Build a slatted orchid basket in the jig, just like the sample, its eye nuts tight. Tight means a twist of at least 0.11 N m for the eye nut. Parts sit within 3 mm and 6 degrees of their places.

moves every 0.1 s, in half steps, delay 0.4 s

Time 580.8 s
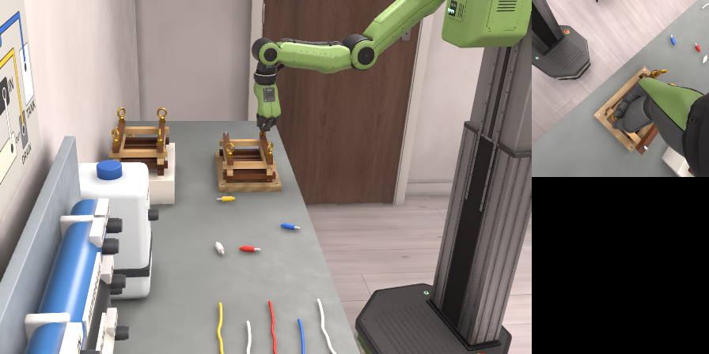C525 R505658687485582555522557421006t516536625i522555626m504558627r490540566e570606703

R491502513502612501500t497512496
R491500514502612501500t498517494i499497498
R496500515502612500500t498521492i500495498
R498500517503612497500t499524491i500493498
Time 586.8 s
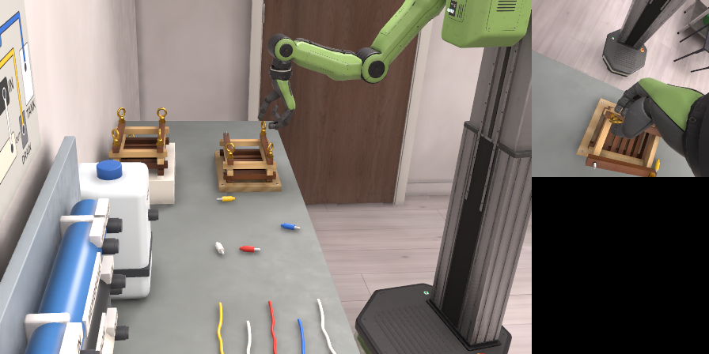C525 R507656688441580498580559499025t515527625i524567626m507567626r490540566e581617708

hold
Rt501512500i498493500m497492501
hold
Ri498493500m498490499
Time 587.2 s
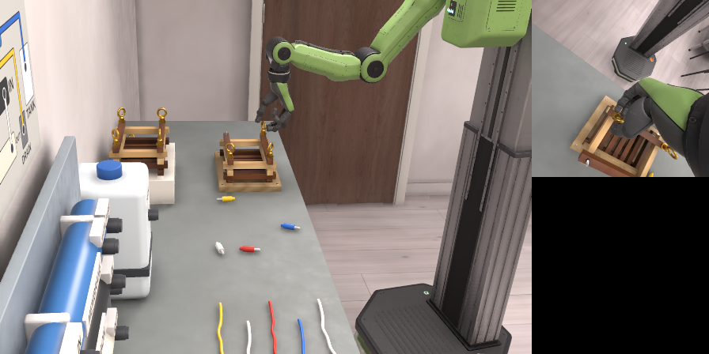C525 R505658688441580490580559511025t515527625i524567626m507567626r490540566e580617709

Rt500508498i499493499m500489497
Rt500510497m500488496
Rt500513496i500492499m501488496
Rt500517494i500492499
Rt500518493i499490497
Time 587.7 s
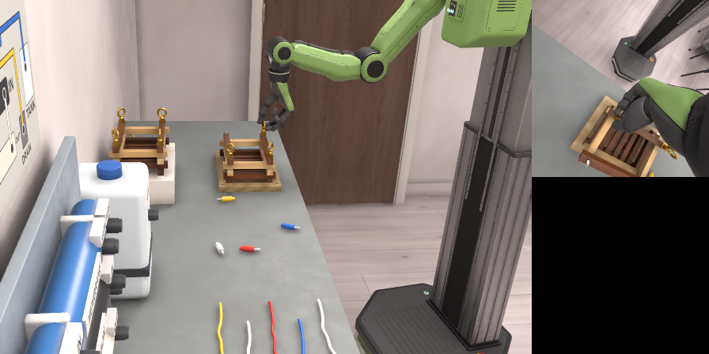C525 R505658689441580490580559511010t516535625i522560626m504561627r490540566e580617709

Rt499520492i498488495
hold
hold
hold
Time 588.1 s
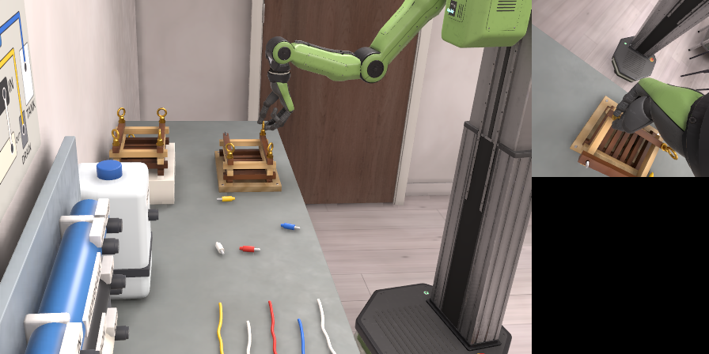C525 R505658689442581490580559511007t516535625i522557627m503557627r490540566e580617709

R500500498499518502500
R499500496498540500500
R498500492498570499500
R497498488500592498500
R495500489500604498500
R491500490501606498500
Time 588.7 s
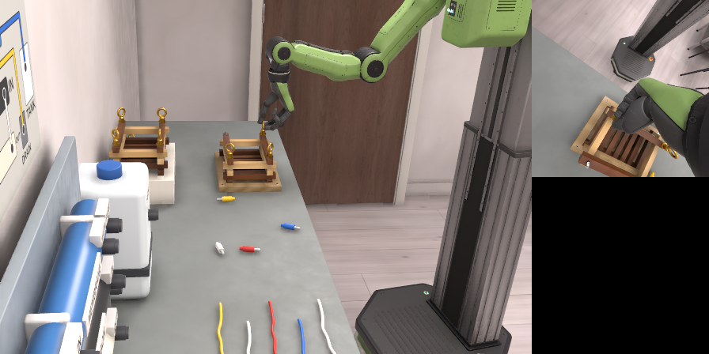C525 R505658688441581493580559507006t516535625i520555626m504557627r490540566e580617708

R490500492501608498500
R488500495501608498500
R487500497504608499500
R485500499504610499500
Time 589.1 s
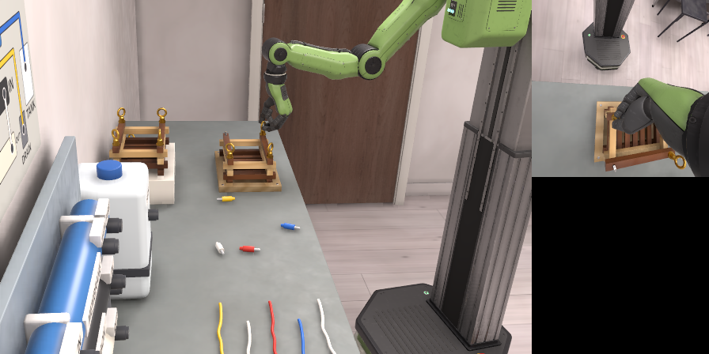C525 R506658688449582527571557459005t516535625i520554625m504557627r490540566e577613705

R486500503504610501500
R487500505502610501500t496506499
R487500507502612501500t496509498
R490500511502614501500t496514497i500492497
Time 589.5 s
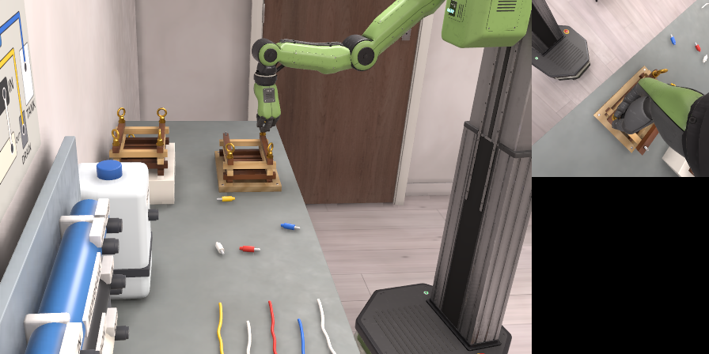C525 R505658686486582555522557421005t516535625i520554625m504557627r490540566e570606703

R491498514502614501500t497520495i500495498
R494500516502614501500t498525491
R496500517502612500500t499526489m501489495
R498502517503612497500
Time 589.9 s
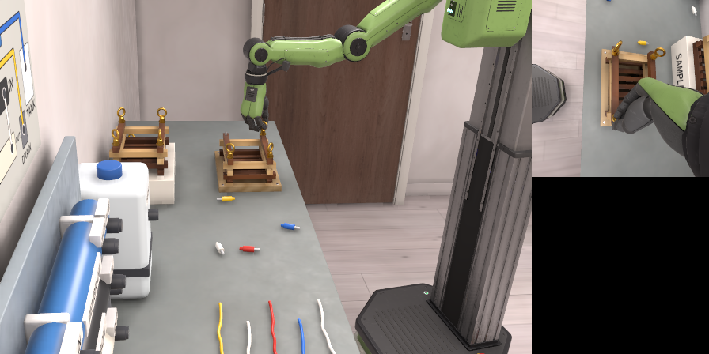C525 R504658686530581550458559431006t515533626i520552625m504557627r490540566e565600704

R500502516504612499500
R504502516502610501500
R508502515503610503500
R509502512500610502500
